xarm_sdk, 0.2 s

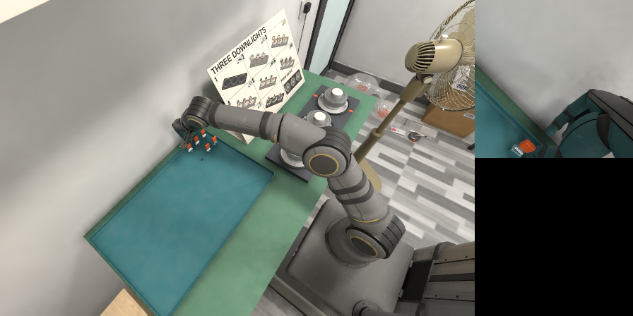R 662 60 88, 0 0 -100, 100 -3 0, 7, tips 13 25 104, 13 54 105, 6 37 62. Base. Camera 238 287 688, 34 -38 -86, -80 -60 -5
arm.set_servo_cartesian([662.2, 60.3, 88.0, -179.8, 0.1, 88.5])
arm.set_gripper_position(79)
arm.move_thumb(12.7, 25.3, 104.2)
arm.move_index(13.1, 54.0, 105.2)
arm.move_middle(5.6, 36.8, 62.0)
base.move(0.0, 0.0, 0.0)

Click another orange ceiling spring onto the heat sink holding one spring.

arm.set_servo_cartesian([662.5, 60.9, 85.2, -179.8, 0.0, 88.5])
arm.set_gripper_position(77)
arm.move_thumb(12.6, 25.4, 104.2)
arm.move_index(12.9, 53.7, 105.8)
arm.move_middle(5.5, 37.2, 61.7)
